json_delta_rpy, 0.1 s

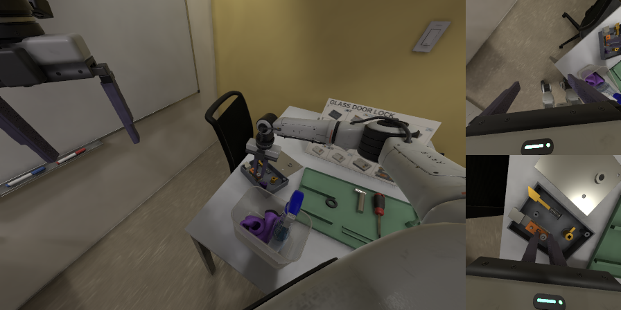R 529 -324 50, 0 0 -100, -76 -65 0, 23. L 465 121 407, 0 0 -100, 0 -100 0, 128. Base. Head -23 43. Camera 146 -32 596, 67 -29 -68, -39 -92 0

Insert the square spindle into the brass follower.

{"right": {"position": {"x": -1.5, "y": -1.7, "z": 10.4}}}
